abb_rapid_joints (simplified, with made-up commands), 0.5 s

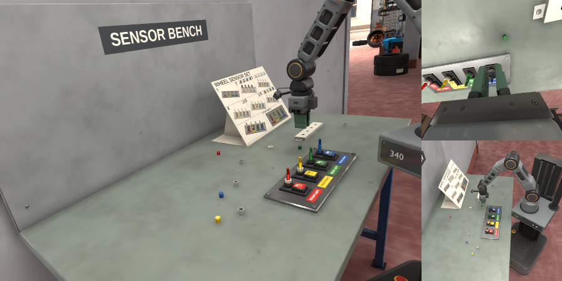R joints 67 29 117 0 34 -7, 217 -371 117, 0 0 -100, -87 -50 0, 17. Torso joints 545. Base. Camera 794 404 435, -28 -90 -34, -93 34 -13
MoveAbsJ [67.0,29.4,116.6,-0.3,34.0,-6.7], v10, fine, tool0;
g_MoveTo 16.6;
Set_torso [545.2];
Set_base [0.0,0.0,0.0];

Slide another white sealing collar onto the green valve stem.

MoveAbsJ [54.3,23.5,129.6,0.3,27.2,5.5], v300, fine, tool0;
g_MoveTo 0.5;
